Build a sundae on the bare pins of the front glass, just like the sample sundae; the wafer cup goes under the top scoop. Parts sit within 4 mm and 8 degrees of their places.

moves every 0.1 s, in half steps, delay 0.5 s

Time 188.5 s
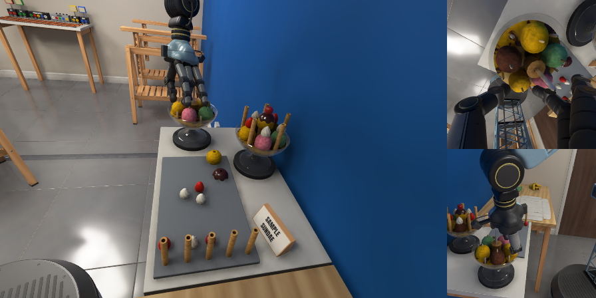C536 R472574419501595468568476431045t500465675i530605672m500533677r470598674e393442388

R503492468507412505500i500505496
R504496472507422505500
R506498475505430505500i500502498r500501499
R505498477503436507500
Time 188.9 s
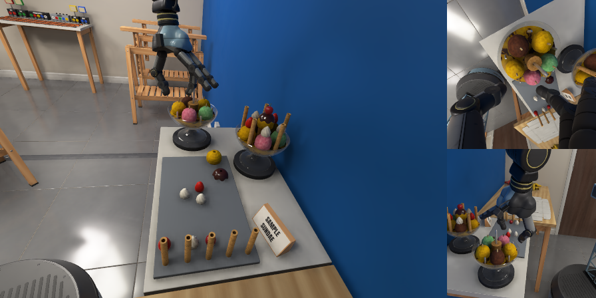C536 R471566413518596480595478479060t500458676i530621660m500541678r470621660e389426376

R505500479503442507500
R507504483503444507500
R507504483503444507500
R509502483501444506500
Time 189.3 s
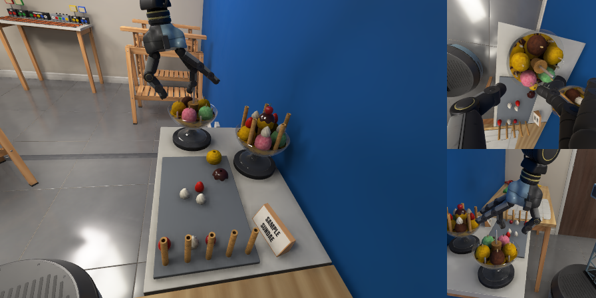C536 R472564408522597495593480531060t500457676i530624658m500541678r470624657e394414359

R509504483501444508500
R509506483499442508500
R509506483499438508500
R510506485499434508500
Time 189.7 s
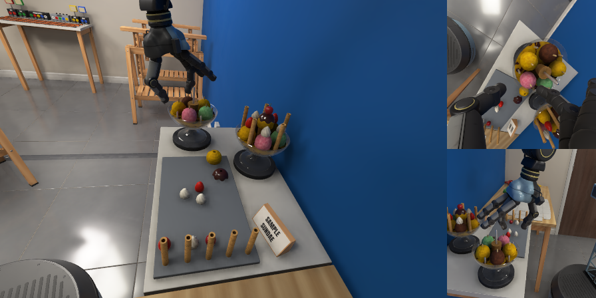C536 R472564404518598506572482567060t500457676i530625657m500541678r470625657e403411346

R511508483499426510500
R513512482497418510500
R515512482495410509500
R515512484493404507500
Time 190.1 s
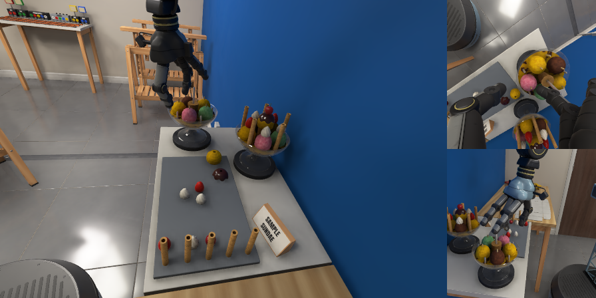C536 R474565401509599513536485592060t500457676i530625657m500541678r470625657e414411335

R516514486491402507500
R516516486489404504500
R516516486490404502500
R514516488490402501500
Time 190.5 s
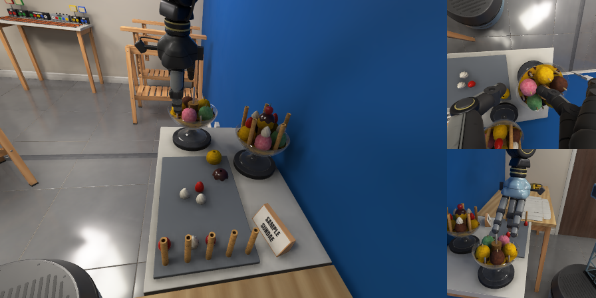C536 R476566398498599513492487599060t500457676i530625657m500541678r470625657e427415324

R516518488488402500500
R516520488488404498500
R518522488490404497500
R518522487491404493500
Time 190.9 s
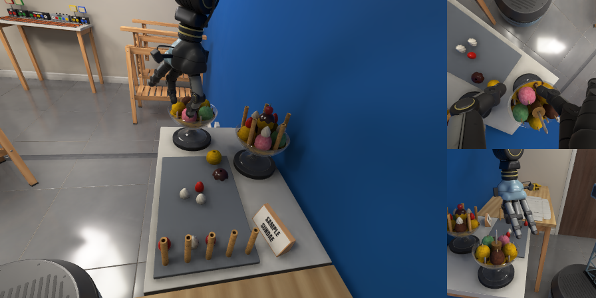C536 R479569394488599501426490567060t500457676i530625657m500541678r470625657e439424320

R522528485491404493500
R530536486493408491500
R549552485495428493500
R573570485499460496500
